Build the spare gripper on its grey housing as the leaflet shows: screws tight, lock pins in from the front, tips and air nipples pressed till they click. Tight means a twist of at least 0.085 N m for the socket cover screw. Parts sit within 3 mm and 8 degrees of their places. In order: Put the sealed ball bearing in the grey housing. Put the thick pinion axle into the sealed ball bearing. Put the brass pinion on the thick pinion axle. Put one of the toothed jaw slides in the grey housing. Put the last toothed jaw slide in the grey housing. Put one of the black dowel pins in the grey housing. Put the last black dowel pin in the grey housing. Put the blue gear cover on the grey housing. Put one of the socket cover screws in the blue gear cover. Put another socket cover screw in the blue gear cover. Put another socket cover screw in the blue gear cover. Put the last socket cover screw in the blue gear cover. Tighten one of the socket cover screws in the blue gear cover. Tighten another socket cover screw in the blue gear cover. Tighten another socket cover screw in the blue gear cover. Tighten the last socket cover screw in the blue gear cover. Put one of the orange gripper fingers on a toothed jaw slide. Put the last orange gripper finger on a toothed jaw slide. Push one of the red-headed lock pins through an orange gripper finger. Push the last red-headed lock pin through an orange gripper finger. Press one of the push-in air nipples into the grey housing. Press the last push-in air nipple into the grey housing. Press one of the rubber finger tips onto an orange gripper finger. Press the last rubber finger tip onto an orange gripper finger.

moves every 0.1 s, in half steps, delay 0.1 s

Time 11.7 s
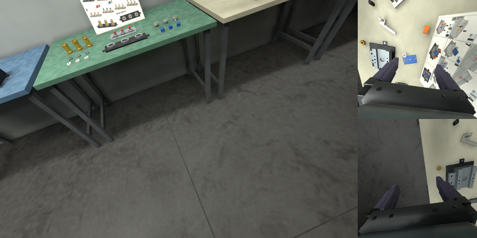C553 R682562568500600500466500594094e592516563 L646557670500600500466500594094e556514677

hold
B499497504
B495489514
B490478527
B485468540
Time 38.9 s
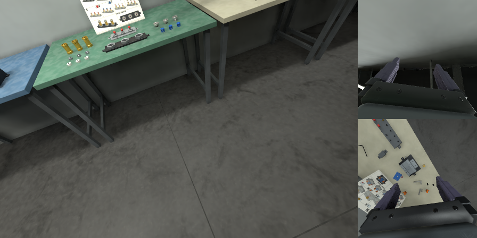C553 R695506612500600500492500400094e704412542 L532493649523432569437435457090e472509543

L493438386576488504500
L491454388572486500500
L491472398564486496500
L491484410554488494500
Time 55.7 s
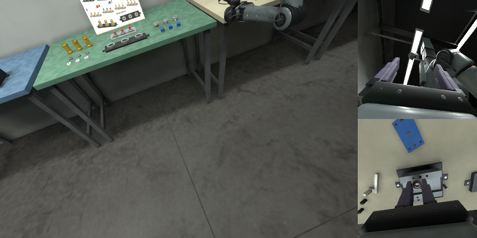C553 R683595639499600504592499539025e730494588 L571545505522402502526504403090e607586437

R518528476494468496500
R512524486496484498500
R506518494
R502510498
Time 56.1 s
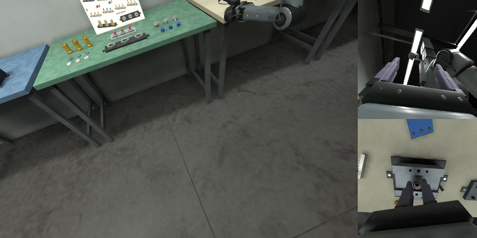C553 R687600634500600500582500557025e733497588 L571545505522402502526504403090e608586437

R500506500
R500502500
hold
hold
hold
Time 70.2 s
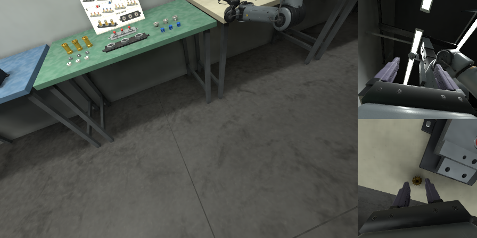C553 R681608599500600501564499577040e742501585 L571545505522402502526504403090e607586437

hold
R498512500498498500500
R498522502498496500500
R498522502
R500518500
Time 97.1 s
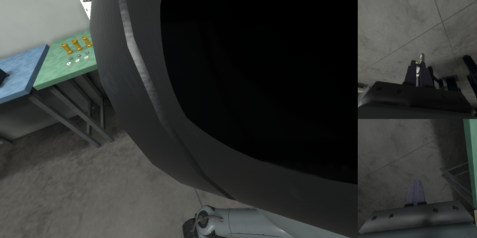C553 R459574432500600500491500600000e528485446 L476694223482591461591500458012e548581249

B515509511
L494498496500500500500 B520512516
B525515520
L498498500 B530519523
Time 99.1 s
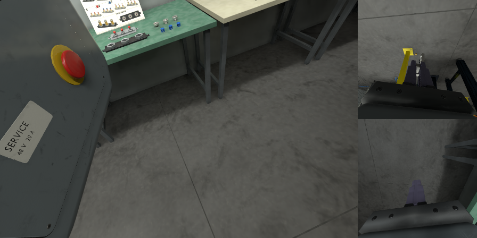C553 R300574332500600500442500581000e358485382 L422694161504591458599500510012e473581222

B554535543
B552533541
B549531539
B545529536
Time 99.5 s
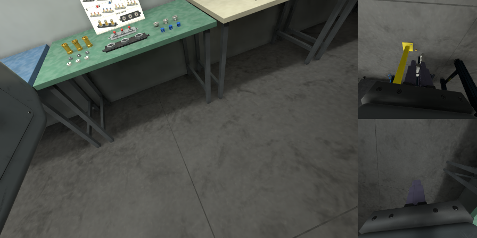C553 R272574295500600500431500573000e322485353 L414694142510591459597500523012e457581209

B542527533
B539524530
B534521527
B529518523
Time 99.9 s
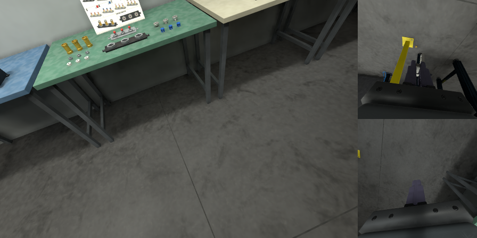C553 R253574265500600500425500566000e296485326 L411694127514591460594500533012e446581197

B524515519
B519512515
B514509511
B509505507
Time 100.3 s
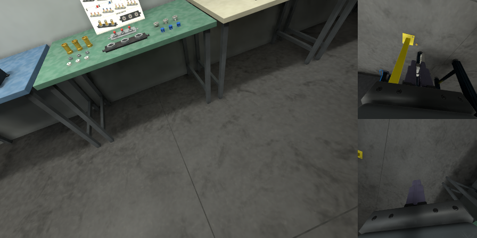C553 R245574248500600500421500561000e283485310 L409694118516591461593500538012e440581190

hold
hold
hold
hold
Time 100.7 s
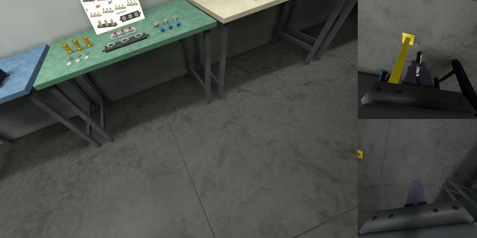C553 R244574246500600500421500561000e280485306 L409694118516591461592500539012e439581189

hold
hold
hold
hold
R500504500 L500502500
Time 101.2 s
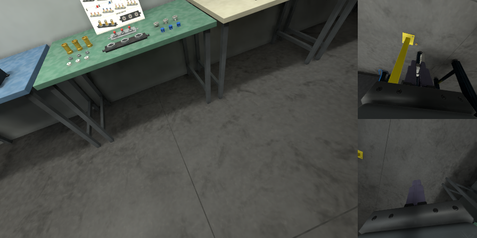C553 R244574246500600500421500561000e280485307 L409694118516591461592500539012e439581189

R500510500e500510500 L500508500e500508500
R500516500e500518500 L500516500e502518500
R500522500e500524500 L500522500e502524502
R500526500e500528500 L500526500e500528502
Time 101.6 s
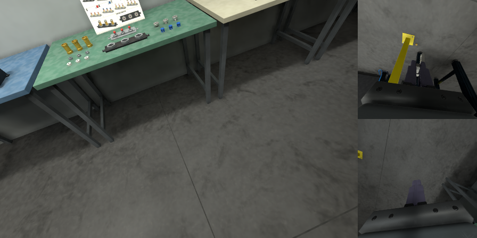C553 R244576246500600500421500561000e280487307 L409696118516591461592500539012e439583188

R500534500e500534500 L500532500e500534502
R500540500e500540500 L500540500e500540500
R500546500e500542500 L500544500e498542498
R500550500e498544500 L500548498e496544496
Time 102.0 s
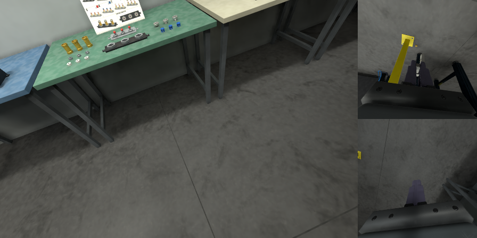C553 R244584246500600500421500561000e280495307 L409703118516591461592500539012e439590189

R500548500e498544500 L500546498e498542498
R500544500e500542500 L500542500e498542500
R500540500e500540500 L500540500e500540502
R500538500e500540500 L500538500e502540500
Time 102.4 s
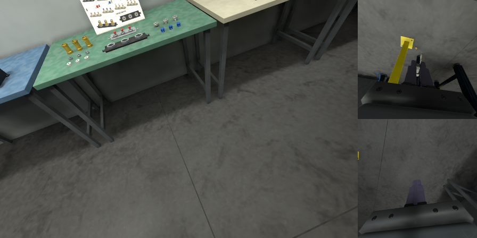C553 R244594246500600500421500561000e280504306 L409714118516591461592500539012e438600188

R500540500e500540500 L500538500e502540500
R500542500e500542500 L500540500e500540500
R502542500e500542500 L500542500e498540500
R500540500e500540500 L500540500e500540500
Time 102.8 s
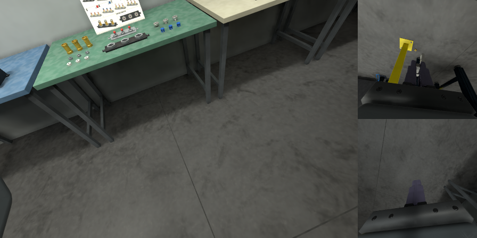C553 R244603246500600500421500561000e280513306 L409723118516591461592500539012e439609188

R500538498e500538500 L500536500e502540502
R500540498e500540500 L500538498e500540502
R500540500e500540500 L500540498e500540500
R500540500e500540500 L500538500e502540500
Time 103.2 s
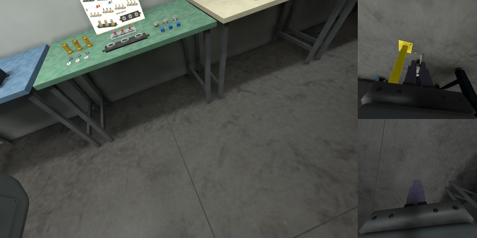C553 R244612246500600500421500561000e280522306 L409732118516591461592500539012e438618188

R500540500e500542500 L500540500e500540500
R500542500e500542500 L500542500e498540500
R500540500e500540500 L500540500e500540500
R500538500e500538500 L500538500e502540502
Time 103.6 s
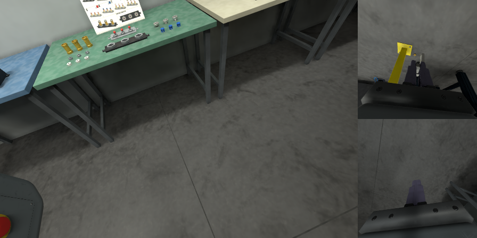C553 R244621246500600500421500561000e280531306 L409741118516591461592500539012e438627188

R500538500e500540500 L500538500e502540502
R500540500e500540500 L500536500e502540502
R500542500e500542500 L500540500e500540500
R500542500e500542500 L500542500e500540500
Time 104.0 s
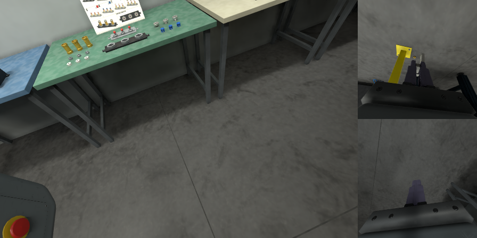C553 R244630246500600500421500561000e280540306 L409749118516591461592500539012e439636188

R500540500e500540500 L500538500e500540500
R500538500e500538500 L500536500e502538502
R500540500e500540500 L500540500e500540500
R500542500e500542500 L500542500e498542500
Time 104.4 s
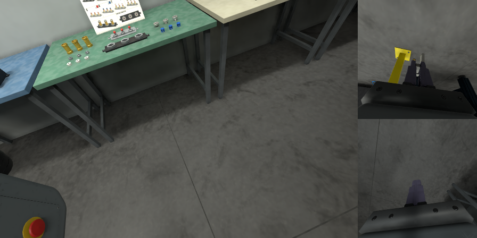C553 R244639246500600500421500561000e280549306 L409758118516591461592500539012e439645188

R500540500e500540500 L500538498e500540502
R500540500e500540500 L500538498e502540500
R500540500e500540500 L500540500e502540500
R500542500e500542500 L500542500e500542500
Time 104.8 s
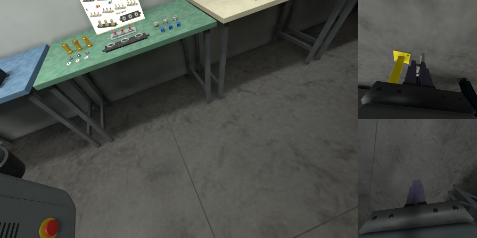C553 R244648246500600500421500561000e280558306 L409767118516591461592500539012e439654188

R500540500e500542500 L500540500e500540502
R500542500e500542500 L500540500e500540502
R500540500e500540500 L500538500e500540502
R500542498e500542500 L500540500e500540500
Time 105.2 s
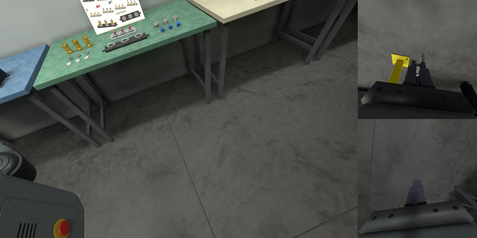C553 R244657246500600500421500561000e280567307 L409776118516591461592500539012e438663188

R500540498e500540500 L500540500e500540500
R500540500e500540500 L500540500e502540500
R500538500e500540500 L500538500e502540502
R500536500e502538502 L500534500e504538502
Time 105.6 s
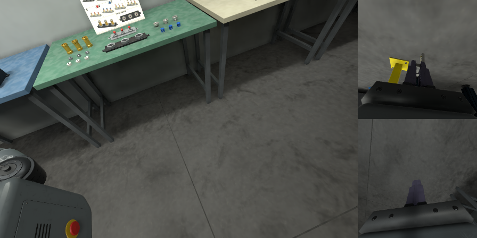C553 R244666246500600500421500561000e280576306 L409786118516591461592500539012e439672188

R500530500e502536502 L500530500e506536504
R500524500e502528500 L502524498e504530504
R500518500e500520500 L502516500e502520502
R500512498 L500510500e500510500
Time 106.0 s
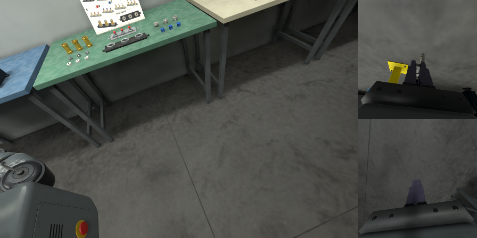C553 R244673246500600500421500561000e280584307 L409792118516591461592500539012e439680189

hold
R500502500
hold
hold
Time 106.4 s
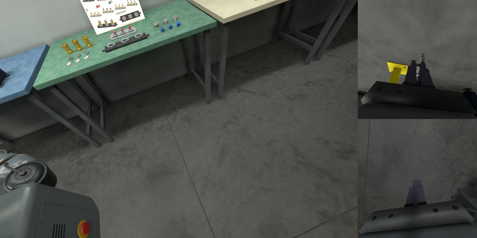C553 R244674246500600500421500561000e280585307 L409794118516591461592500539012e439681189

hold
R500506500 L500504500
R500518500e500518500 L500518500e500518500
R500530500e500532500 L500530500e502532502
R502534500e500534500 L500532500e502536502
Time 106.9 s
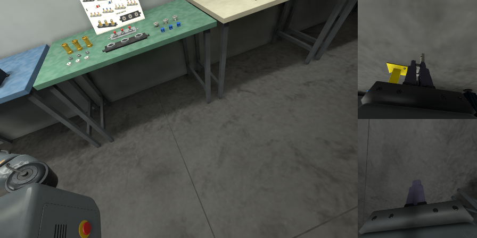C553 R244677246500600500421500561000e280587307 L409797118516591461592500539012e439682188

R500522498e500522500 L502522500e502524502
hold
hold
hold
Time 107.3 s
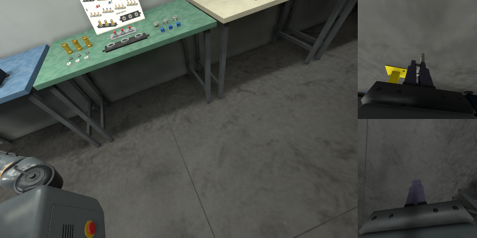C553 R244681246500600500421500561000e280592307 L409800118516591461592500539012e440688189

R500502500
hold
L504498494
L512494482498502500500
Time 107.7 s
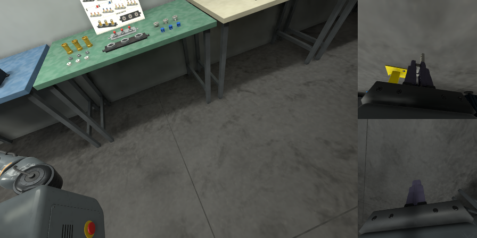C553 R244681246500600500421500561000e280592307 L409800118516591461592500539012e439688189

L520492464
L530488446496504500500
L536486432494504500500
L536488428494504500500
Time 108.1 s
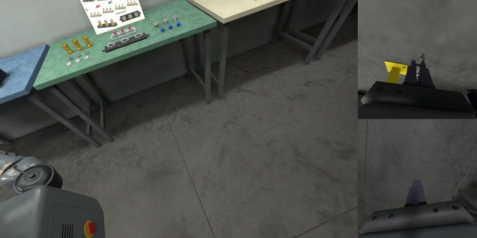C553 R244681246500600500421500561000e280592307 L414798109515590459593501537012e442687186

L534490426494506500500
L532492426494506500500
L532494426494506500500
L528496422494506500500e508502448
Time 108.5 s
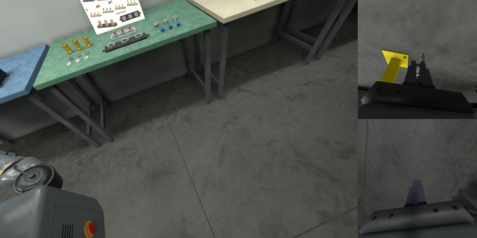C553 R244681246500600500421500561000e280592307 L422797093514588454594502533012e445688178

L528500422494504500500
L526502420494504500500
L524504422494506500500
L520506424494506500500
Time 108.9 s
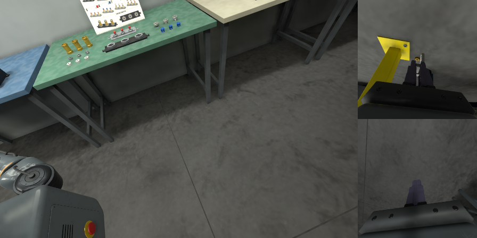C553 R244681246500600500421500561000e280592307 L428797075512586450596504529012e445688167

L518508426494504500500
L514508432494504500500
L512508444496504500500
L508506462
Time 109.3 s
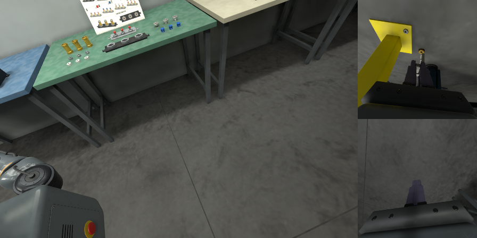C553 R244681246500600500421500561000e280592307 L432799060509584446597505525012e441689154

L504502480498502500500
L502502492
hold
hold
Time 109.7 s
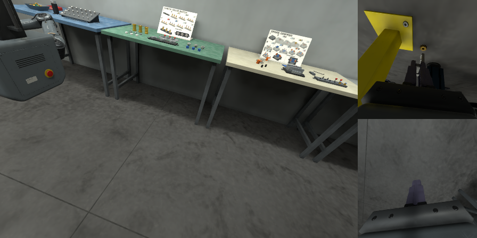C539 R205661550500600500472500596000e271572576 L243781284474583451592506461012e303670355

hold
L495504489
L490508483
L486510478
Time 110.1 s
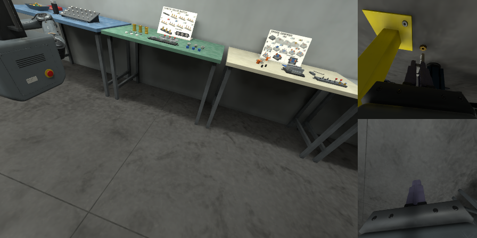C539 R205661550500600500472500596000e271572576 L243781283474583451592506461012e302670354

L487512479
L491512487
L496514495
L500516497
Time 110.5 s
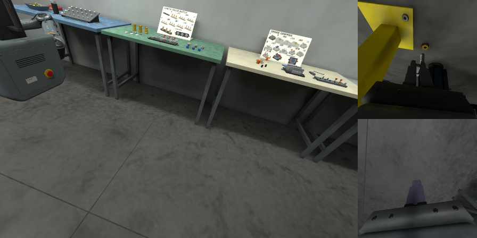C539 R205661550500600500472500596000e271572576 L240784279474583451592506461012e294670352

L500516500
R500500500 L500512500
L499508498
L499506498
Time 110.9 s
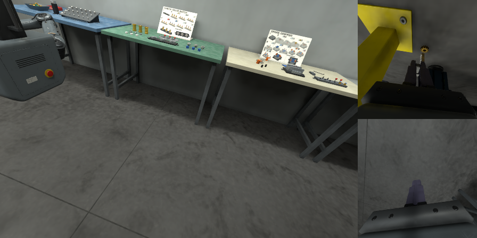C539 R205661550500600500472500596000e271572576 L241787279474583451592506461012e287670351

L503506500
L505504506
L506500515
L509498523502500499500
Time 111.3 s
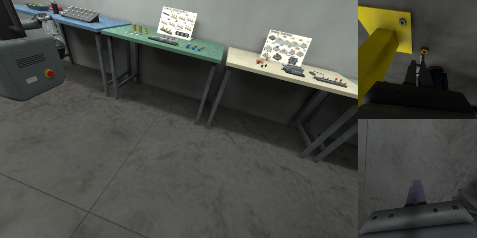C539 R205661550500600500472500596000e271572577 L241788280474583451592506461012e285670351

L511498529503500498500
L514498537508498497500
L518498544510498497500
L518498549512498496500
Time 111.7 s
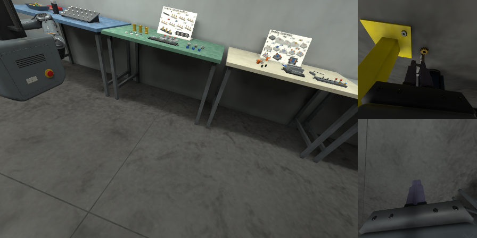C539 R205661550500600500472500596000e271572577 L244788287476586454593505462012e294671355

L518498549512498496500
L517496547509498496500e538496512
L517498547508498497500e538498514
L517500547
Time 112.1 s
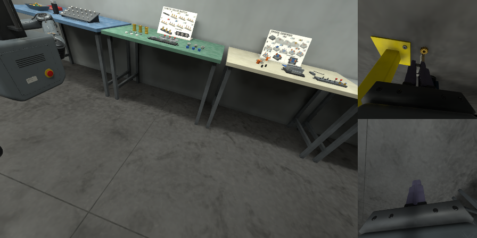C539 R205661550500600500472500596000e271572577 L248787298480590461593505464012e304671358

L517500547
L518500549
L518500549
L519500546
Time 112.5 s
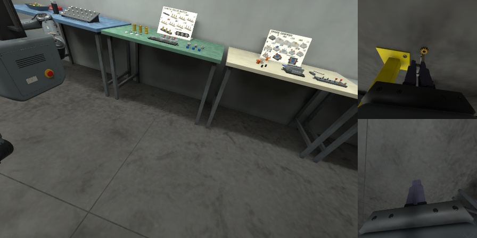C539 R205661550500600500472500596000e271572577 L252787308480590462593506465012e312671364

L518500544
L518500544
L518500544
L517500547
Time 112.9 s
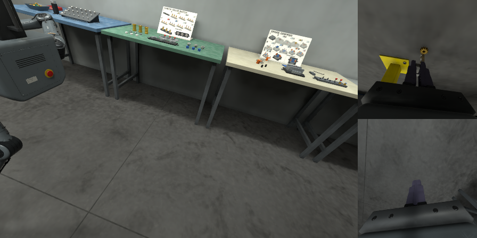C539 R205661550500600500472500596000e271572577 L256787318480590462593506465012e318671370

L517500547
L518500549
L517498547
L518500544
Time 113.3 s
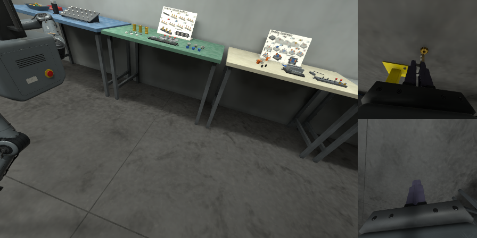C539 R205661550500600500472500596000e271572577 L259787329480590462593506465012e323670376

L518500544e517492517
L516500543
L516500538
L512500533
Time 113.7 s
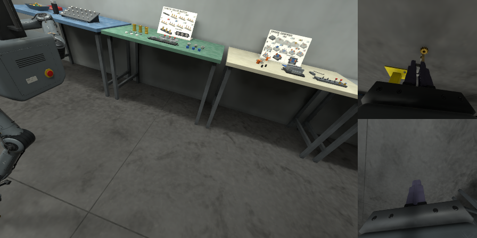C539 R205661550500600500472500596000e271572577 L263787338480590462593506465012e327668380

L510500527
L506498518
L504498512
L502500506
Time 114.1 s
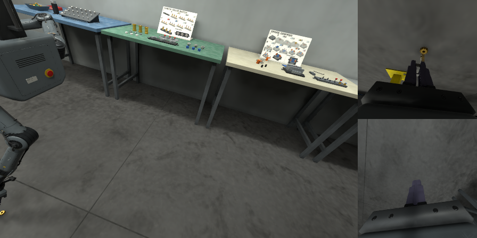C539 R205661550500600500472500596000e271572577 L265787344480590462593506465012e329667384

L501500502
hold
hold
L499488498
L499472496
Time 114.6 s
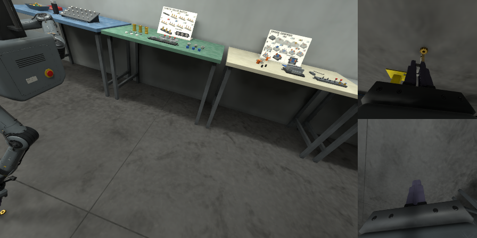C539 R205661550500600500472500596000e271572577 L265787344480590462593506465012e329667384

L502458499
L502446503
L505442511
L507444517
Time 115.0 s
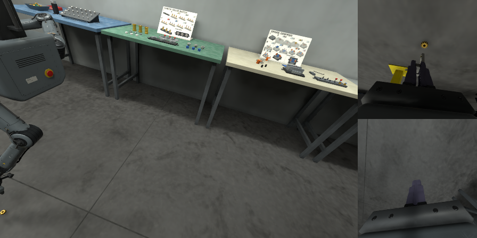C539 R205661550500600500472500596000e271572577 L265777344480590462593506465012e335664385

L506450518
L505458516
L503470510
L502480506
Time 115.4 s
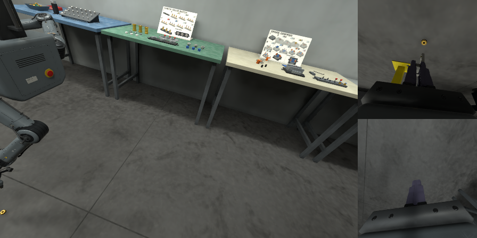C539 R205661550500600500473500596000e271572577 L267767348480590462593506465012e342658388

L501490504
L501496502
L500498500
hold
hold
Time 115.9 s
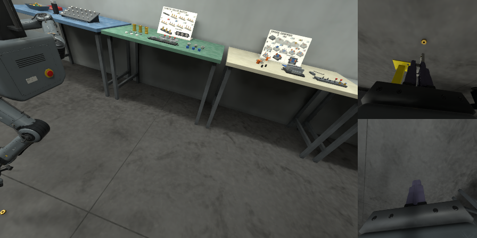C539 R205661550500600500472500596000e271572577 L267765349480590462593506465012e343657389

Le502500489
Le504498475
Le503496470
hold
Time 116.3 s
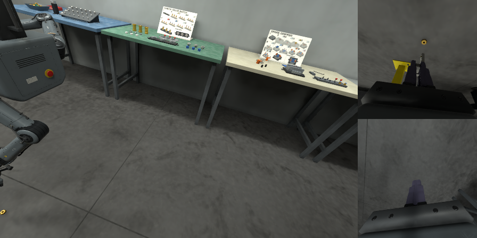C539 R205661550500600500472500596000e271572577 L267765349480590462593506465012e344657387

hold
hold
hold
B500500499
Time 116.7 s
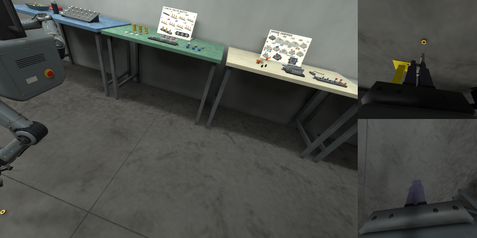C539 R205661550500600500473500596000e271572577 L267765349480590462593506465012e344656384

B500500496
B500500491
B500500487
B500500484
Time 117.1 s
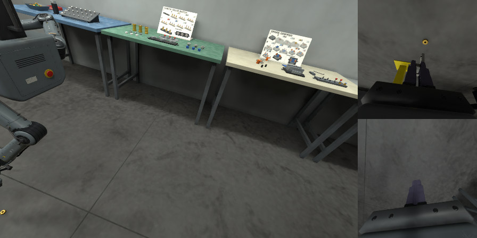C539 R207661552500600500474500597000e272572577 L265765350479590463593506463012e343656384

B500500481
B500500477
B500500473
B500500469
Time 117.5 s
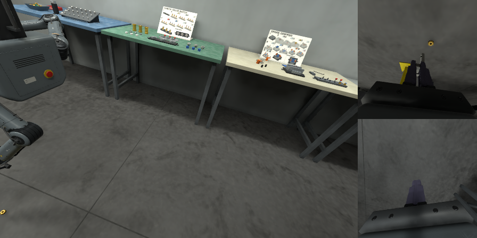C539 R214661558500600500480500598000e280572579 L259765353477590464590506457012e339656382

B500500466
B500500463
B500500459
B500500456
